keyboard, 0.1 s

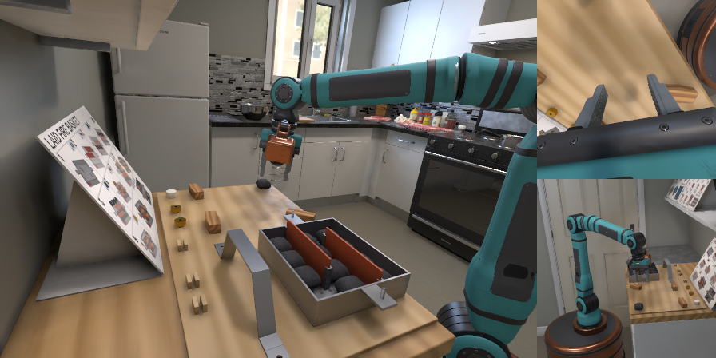R 34 245 770, -11 99 0, 99 11 -6, 57. Camera 355, 2 32 95, 100 -7 0

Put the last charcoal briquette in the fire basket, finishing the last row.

> a5 f3 w27 q4 l1
